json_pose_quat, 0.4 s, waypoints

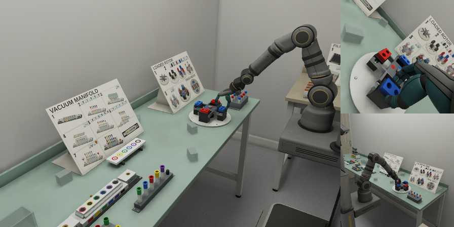R 514 4 885, 3 0 -100, 100 0 3, 34, tips 12 16 104, 20 63 105, 5 63 106. Base. Camera 2 1340 1523, 48 -76 -43, -85 -53 -1
{"arm": {"position": [0.514, 0.004, 0.885], "rotation": [0.011, 0.708, 0.706, 0.010], "gripper": 0.034, "thumb": [0.012, 0.016, 0.104], "index": [0.020, 0.063, 0.105], "middle": [0.005, 0.063, 0.106]}, "base": [0.000, 0.000, 0.000]}

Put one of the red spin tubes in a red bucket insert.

{"arm": {"position": [0.519, -0.048, 0.967], "rotation": [0.008, 0.623, 0.782, 0.013], "thumb": [0.013, 0.016, 0.104]}}
